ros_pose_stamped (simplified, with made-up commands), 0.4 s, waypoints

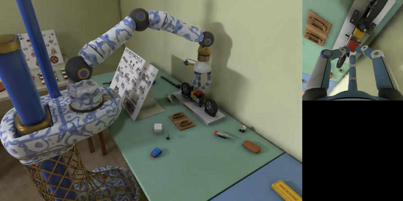R 635 -117 141, -1 1 -100, 100 -1 -1, 19, tips 0 -17 147, 15 9 147, -15 9 147. Base. Camera -48 -833 674, 40 74 -54, 87 -49 -3
pose: {position: {x: 0.6355, y: -0.1172, z: 0.1412}, orientation: {x: -0.709, y: -0.705, z: -0.002, w: 0.007}}
gripper: {position: 0.0190}
thumb: {thumb_x: 0.0000, thumb_y: -0.0175, thumb_z: 0.1466}
index: {index_x: 0.0148, index_y: 0.0089, index_z: 0.1468}
middle: {middle_x: -0.0153, middle_y: 0.0089, middle_z: 0.1466}
base: {forward: 0.0000, left: 0.0000, turn_left: 0.000}

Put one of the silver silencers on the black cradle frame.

pose: {position: {x: 0.5501, y: -0.0166, z: 0.0936}, orientation: {x: -0.757, y: -0.653, z: -0.003, w: 0.001}}
gripper: {position: 0.0197}
thumb: {thumb_x: 0.0000, thumb_y: -0.0177, thumb_z: 0.1466}
index: {index_x: 0.0152, index_y: 0.0093, index_z: 0.1469}
middle: {middle_x: -0.0158, middle_y: 0.0094, middle_z: 0.1468}
base: {forward: 0.0001, left: 0.0000, turn_left: 0.000}
